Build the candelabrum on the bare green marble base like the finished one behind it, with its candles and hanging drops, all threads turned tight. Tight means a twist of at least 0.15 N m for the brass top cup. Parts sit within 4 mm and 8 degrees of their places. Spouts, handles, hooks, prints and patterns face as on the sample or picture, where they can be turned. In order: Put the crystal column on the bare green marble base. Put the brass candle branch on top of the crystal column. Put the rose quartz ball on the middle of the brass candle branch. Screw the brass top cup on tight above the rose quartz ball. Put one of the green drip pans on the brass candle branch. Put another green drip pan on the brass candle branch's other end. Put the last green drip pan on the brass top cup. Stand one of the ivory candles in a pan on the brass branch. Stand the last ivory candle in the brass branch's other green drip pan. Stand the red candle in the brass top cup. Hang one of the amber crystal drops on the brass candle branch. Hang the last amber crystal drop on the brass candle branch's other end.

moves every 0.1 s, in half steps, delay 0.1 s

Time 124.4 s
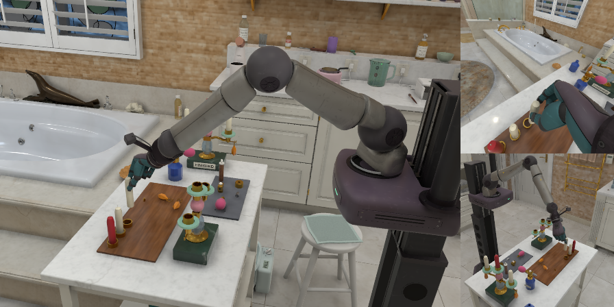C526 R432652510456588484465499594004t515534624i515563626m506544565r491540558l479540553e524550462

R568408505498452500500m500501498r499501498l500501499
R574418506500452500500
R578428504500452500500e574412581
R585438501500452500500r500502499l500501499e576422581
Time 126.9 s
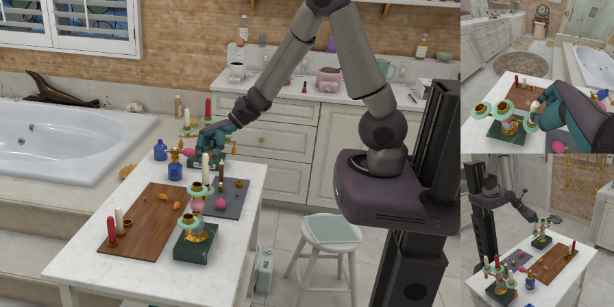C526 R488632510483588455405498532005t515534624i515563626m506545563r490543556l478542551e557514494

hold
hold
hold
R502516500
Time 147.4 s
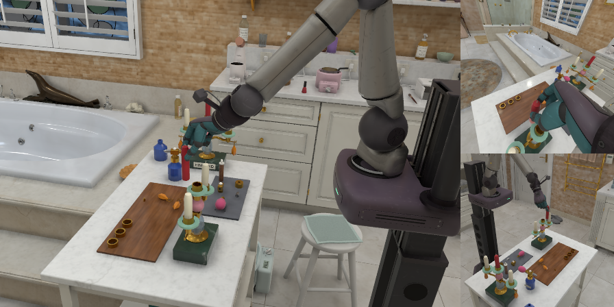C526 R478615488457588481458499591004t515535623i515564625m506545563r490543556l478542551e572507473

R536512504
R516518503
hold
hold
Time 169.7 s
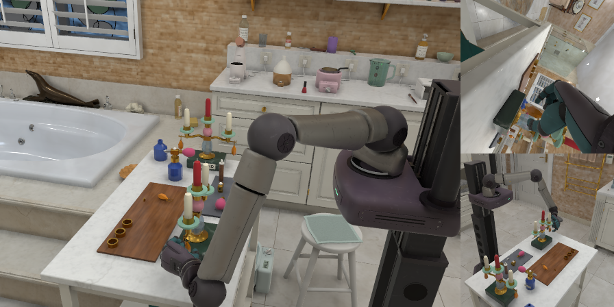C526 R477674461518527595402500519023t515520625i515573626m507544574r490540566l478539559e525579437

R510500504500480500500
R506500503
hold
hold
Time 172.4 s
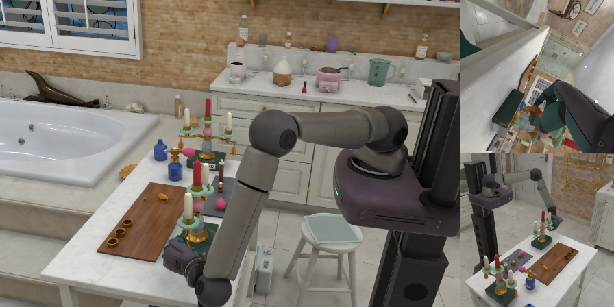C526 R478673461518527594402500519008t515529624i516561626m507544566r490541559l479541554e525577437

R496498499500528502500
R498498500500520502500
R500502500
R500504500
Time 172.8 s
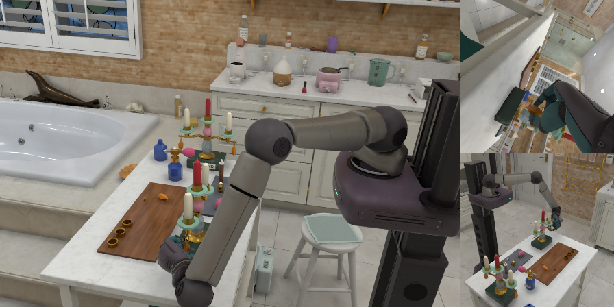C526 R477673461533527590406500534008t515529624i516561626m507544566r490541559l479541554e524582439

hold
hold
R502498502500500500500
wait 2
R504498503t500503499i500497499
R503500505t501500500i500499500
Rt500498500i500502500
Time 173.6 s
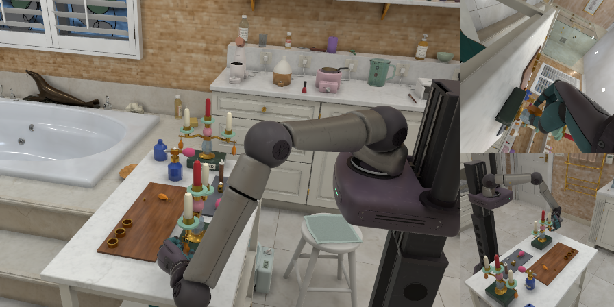C526 R477674460534527590406500535009t515529624i516561626m507544566r490541559l479541554e524584439

Rt500496500i500505500
Rt500490500i500512500m500500502r500500502l500500501
Rt500493500m500501503r500499504
Rt500496500i499507500m500501504r500499505l500499502
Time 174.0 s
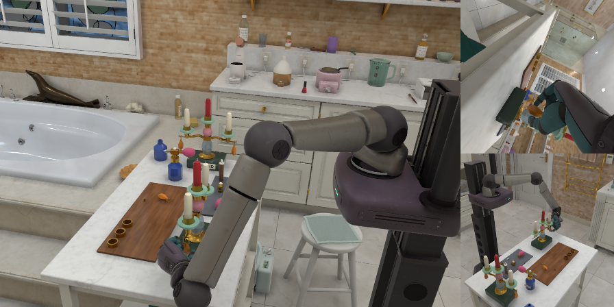C526 R477674461534527590406500535016t515524624i516567626m507544566r490541560l479541554e523584439

Rm499500505r500499504
Ri500500499m499499505l500500502
Rr500500502l500500502
R501488494i500499500m500500502
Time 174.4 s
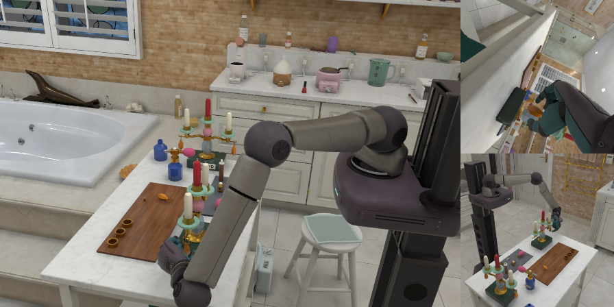C526 R477674461534527590406500535023t515520624i515574626m506544572r490540565l478540556e523584439

R497472483l500500502
R489446470499498504500
R482420459498492512500
R476400462497484522500l501499501e526422480
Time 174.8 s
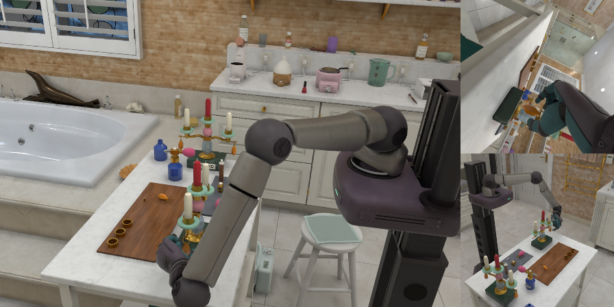C526 R476669458533528590406499535023t515520624i515573626m506544574r490540566l478540558e525579438

R473390477495476530500
R474390500494470536500
R475396518492468535500
R475404528490466535500
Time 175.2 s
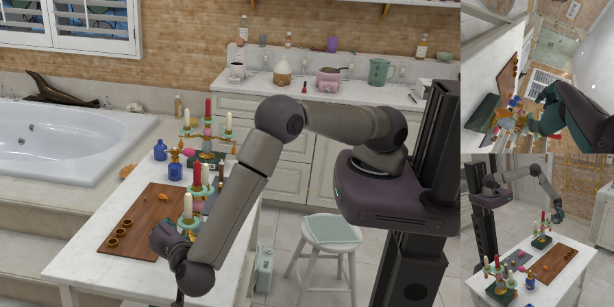C526 R471654454518534592404486524023t515520624i515573626m506544574r490540566l479539559e528566436

R477410533489466533500
R477412533487464532500
R478412533483462530500
R478414537482460525500
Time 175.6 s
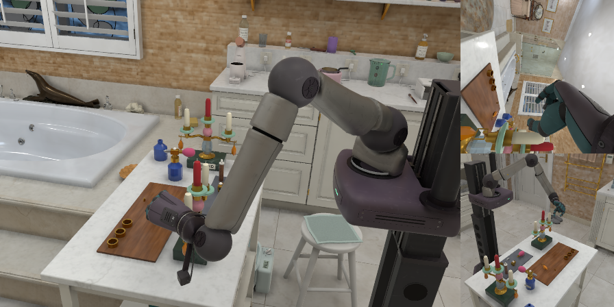C526 R465637459489541590406466504023t515520624i515573626m506544574r490540566l479539559e536545442

R477416541482460521500
R476422549481458517500
R474428559480458513500
R476440571480456509500
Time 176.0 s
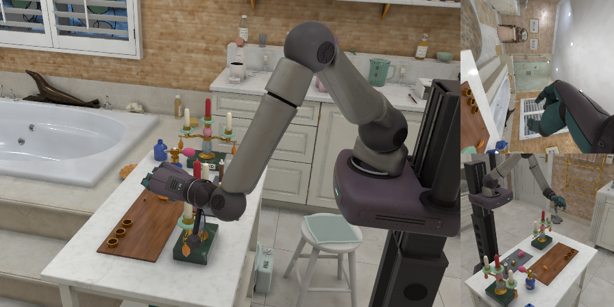C526 R459623465463548580412454486023t515520624i515573626m506544574r490540566l479539559e543530452

R478456584481454503500
R481478590482454497500
R487500593485454490500
R491522592488454484500
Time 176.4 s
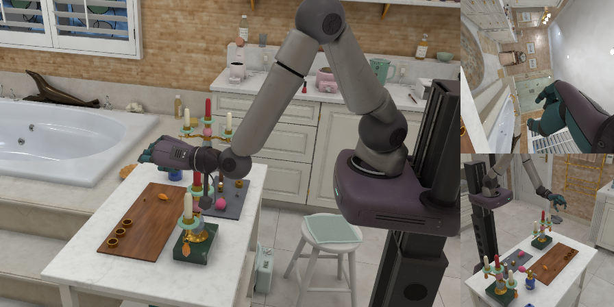C526 R455617476445554564418450472023t515520624i515573626m506544574r490540566l479539559e547523462

R496536588491454480500
R500548585492456474500
R503552580494458473500
R504558574499460469500
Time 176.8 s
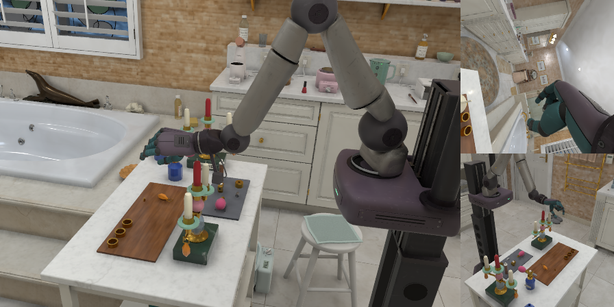C526 R453622490437563545423456454023t515520624i515573626m506544574r490540566l479539559e546521478

R505560572503460468500
R503562571505462466500
R502562573509462467500
R502566575512464465500
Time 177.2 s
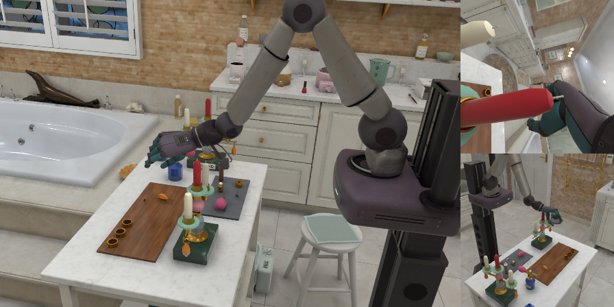C526 R453633502441574532428471437023t515520624i515573626m506544574r490540566l479539559e543524494

R504570578514466466500
R505576584516470466500
R506584590515472468500
R505592596514478476500
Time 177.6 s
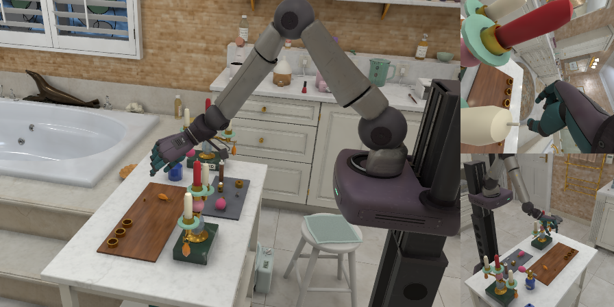C526 R454645515451583527438489422023t515520624i515573626m506544574r490540566l479539559e540530507

R506598600508486485500
R506598600
R508594601
R506582588
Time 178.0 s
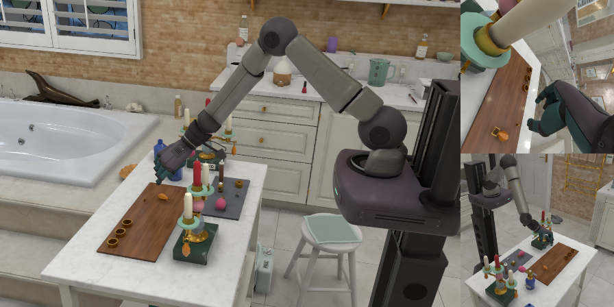C526 R454661531458587528446500416023t515520624i515573626m506544574r490540566l479539559e533544515

R505566568
R503542543
R502522523
hold
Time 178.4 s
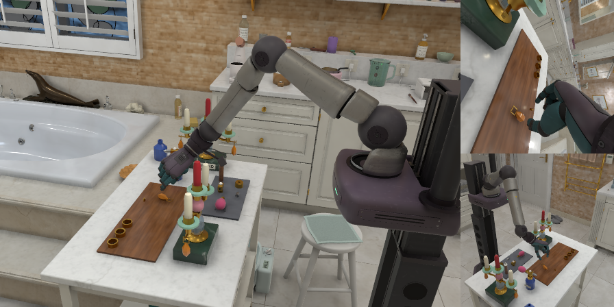C526 R455673544458587527446500416023t515520624i515573626m506544574r490540566l479539559e530556522

hold
hold
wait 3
R501498496
hold
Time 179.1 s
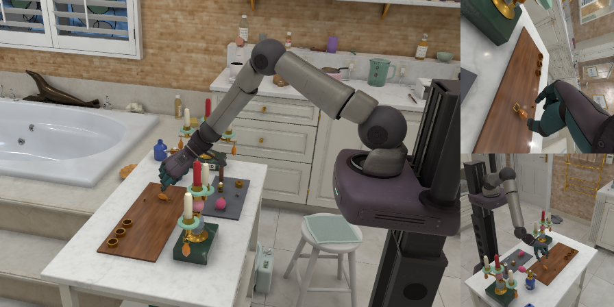C526 R455675546458586527446500416023t515520624i515573626m506544574r490540566l479539559e529557523

hold
hold
hold
R495514505
R488530510500502500500
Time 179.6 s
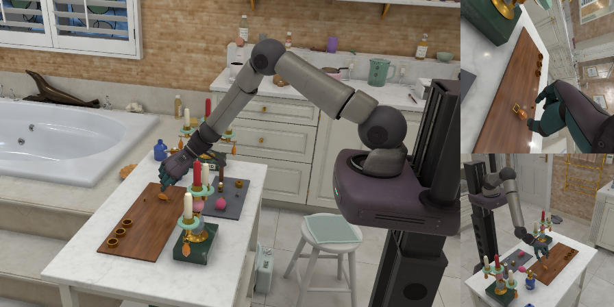C526 R455675545458586527446500416023t515520624i515573626m506544574r490540566l479539559e529557523

R477550517
R472560520
R475554516
R482540511
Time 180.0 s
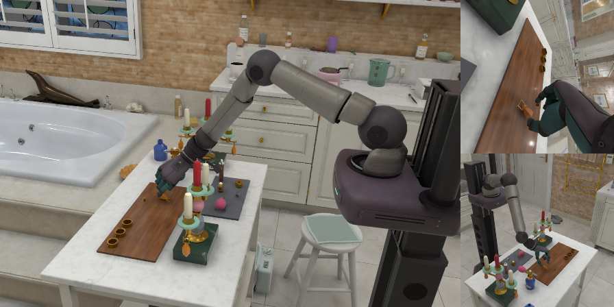C526 R451683548458587528445500417023t515520624i515573626m506544574r490540566l479539559e527565524

R491522507
R495510503500500500500
hold
hold
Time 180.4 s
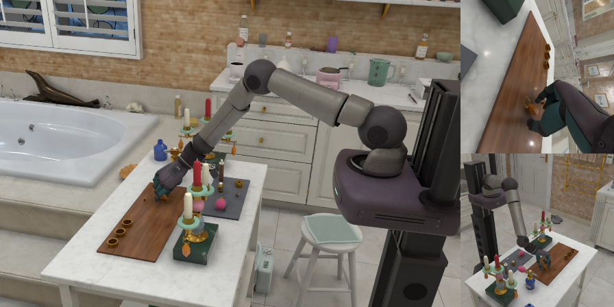C526 R449687549458587528445500417023t515520624i515573626m506544574r490540566l479539559e525572525

hold
R502500500t500505500i500494500
hold
Ri500494500
R502500500t500504500i500494500
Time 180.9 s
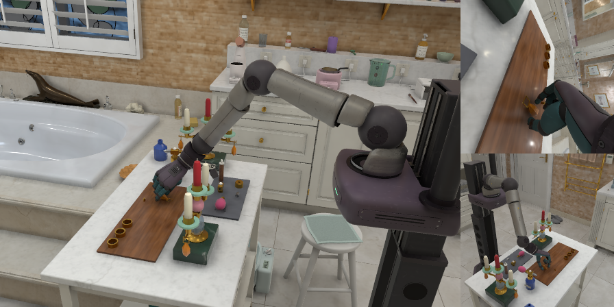C526 R449687549458587528445500416018t515524624i515569626m506544574r490540566l479539559e525572525

Ri500494500
Rt500504500i500494500
Rt500504500i501494500
Rt500501500
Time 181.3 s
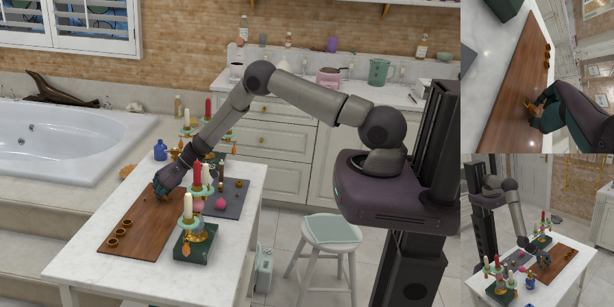C526 R449687550458587528445500416011t515527624i515563626m506544574r490540566l479539559e525572525

Rt500503499i501495498r500500499
Rt501507498i501492497m500500497r500500497l500500498
hold
R502496498t501509498i501493498m500500497r500500497l501500497
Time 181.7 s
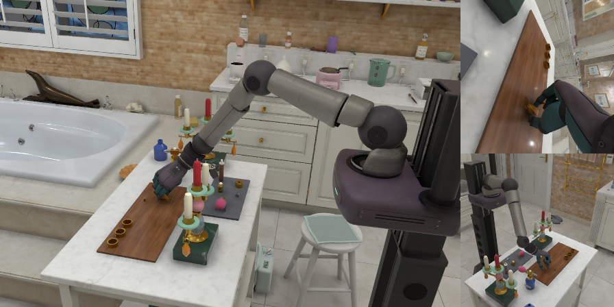C526 R449687549458587528445500416010t515527624i516560625m506544574r490540565l479539559e525572525

R502478498m500500497r500500497
R505456497498502498500m500500497r500500497l501500498
R516424490493510491500m500500497r500500497l500500498
R531398485486518484500
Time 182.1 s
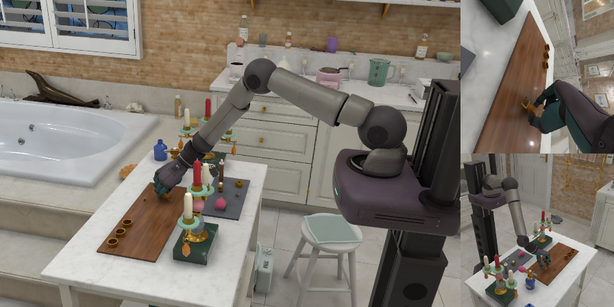C526 R449685549459587528445500417009t515528624i516560625m506544569r491540562l479539556e526570524

R544384477479524476500m500500497r500501498l500501498
R553380472476528472500
R555386472475530470500
R553390472473530469500m500500498r499501499l500501499e528414450
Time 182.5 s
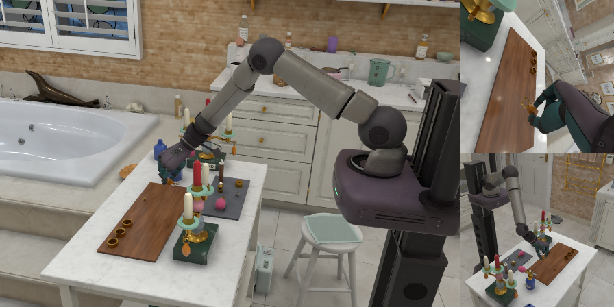C526 R455668546472593523435499424009t515528624i516560625m506544566r491540559l479540553e528553517

R551396474470530471500
R548402477468530473500
R548406479468532475500r500501499
R546408481467532477500
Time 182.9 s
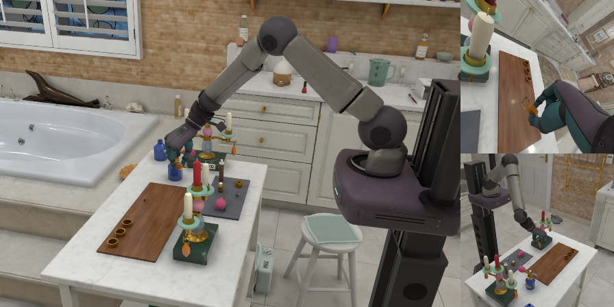C526 R465650541491599510423500436009t515528624i516560625m506544564r490541558l479541553e533539509

R546410479467530477500
R546412481465530478500
R548416481465530480500
R550418482462530482500
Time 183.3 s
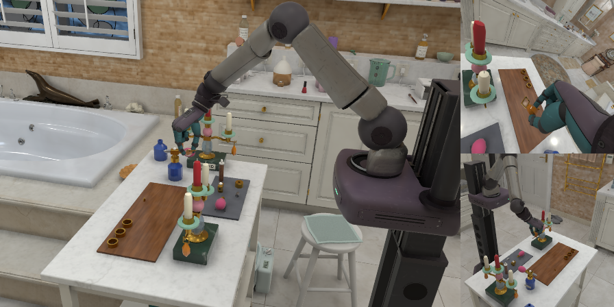C526 R473633537506599489412500453009t515528624i516560625m506544564r490542558l479541552e540529504

R554424480462530484500
R558432477464530486500
R560460477465528488500
R558492477467526491500
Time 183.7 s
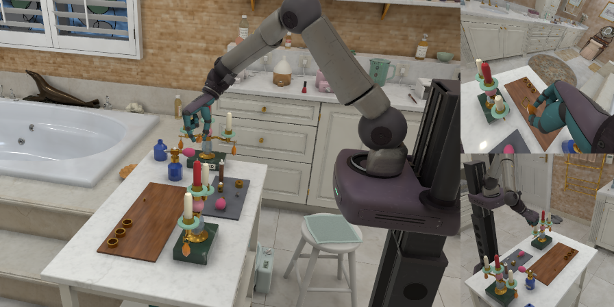C526 R481622533510595469405500468009t515528624i516560625m506544564r490542558l479541552e545525503

R547538483467524493500
R534574489464526494500
R521600497462528494500
R514610502460530496500e461572577
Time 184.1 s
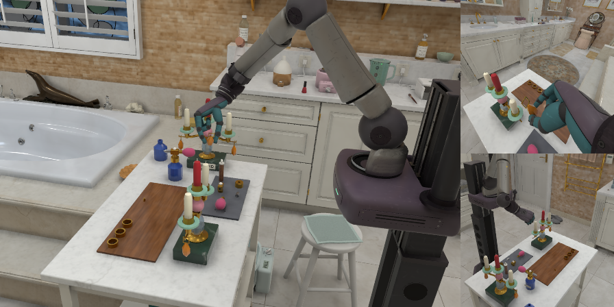C526 R490627529508585448401500485009t515528624i516560625m506544564r490542558l479541552e545527509

R510616504460530498500e462586585
R508622503460532500500
R508630503461532502500
R506634503463530504500
